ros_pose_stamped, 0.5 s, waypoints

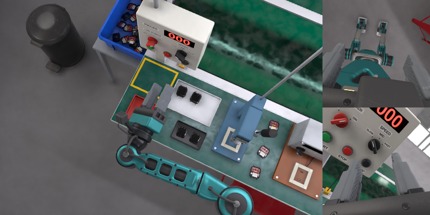R 622 -371 1109, 71 -71 0, -47 -46 75, 47. L 347 -8 1294, 0 0 -100, 0 -100 0, 94. Camera 387 -277 1964, 21 -8 -97, -33 -94 1
right_pose: {position: {x: 0.6222, y: -0.3710, z: 1.1093}, orientation: {x: 0.705, y: 0.023, z: 0.484, w: 0.518}}
right_gripper: {position: 0.0474}
left_pose: {position: {x: 0.3466, y: -0.0080, z: 1.2944}, orientation: {x: 1.000, y: 0.000, z: 0.000, w: 0.000}}
left_gripper: {position: 0.0940}

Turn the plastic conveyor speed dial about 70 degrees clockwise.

right_pose: {position: {x: 0.6533, y: -0.4032, z: 1.1043}, orientation: {x: 0.708, y: 0.021, z: 0.488, w: 0.511}}
right_gripper: {position: 0.0309}
